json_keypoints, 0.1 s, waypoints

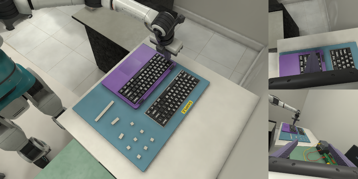R 432 -206 1117, 54 82 -19, 83 -48 29, 128. L 514 609 905, 1 33 -94, 100 -3 0, 0. Base. Camera 747 79 1559, -33 39 -86, 79 62 -2
{"right": {"points": [366.5, -303.7, 1139.6, 370.6, -169.9, 1095.4, 492.9, -241.3, 1138.6]}, "left": {"points": [512.0, 569.6, 1018.6, 523.5, 609.1, 905.4, 503.5, 609.7, 905.4]}, "base": [0.0, 0.0, 0.000]}

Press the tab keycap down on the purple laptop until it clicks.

{"right": {"points": [366.4, -303.9, 1139.6, 370.5, -170.1, 1095.3, 492.8, -241.5, 1138.5]}, "left": {"points": [512.3, 569.6, 1011.3, 523.8, 610.0, 898.4, 503.8, 610.7, 898.4]}, "base": [0.2, -0.1, 0.000]}
